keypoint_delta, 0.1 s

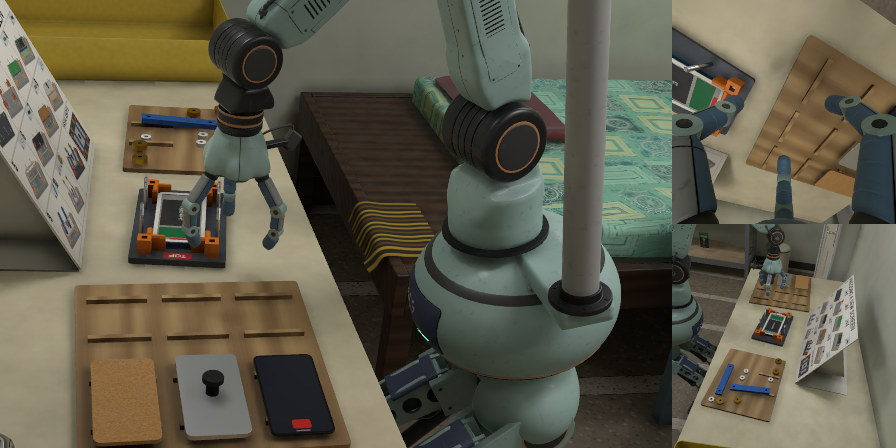R -66 734 1331, -1 100 1, 14 1 -99, 97, tips 0 -56 146, 49 29 147, -49 28 146. Base. Camera 837, 5 47 88, 99 -11 0

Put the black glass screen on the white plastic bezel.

R526505441496501502503499494t500500500i500500500m500500500
